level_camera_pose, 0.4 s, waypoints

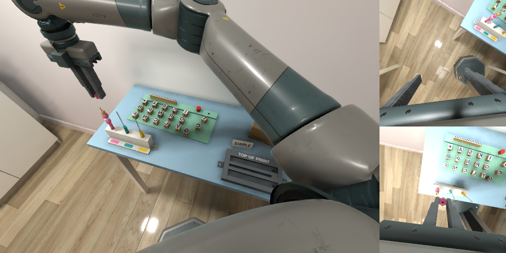R -308 358 408, 1 100 -1, 97 -2 -25, 21. L -554 244 114, 0 100 0, 94 0 35, 128. Base. Camera 633, 0 80 60, 100 0 0
R423590352501600499597498475021 L362561278500600500594500535128 B500500500

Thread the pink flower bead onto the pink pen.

R417592353500600500597500477015
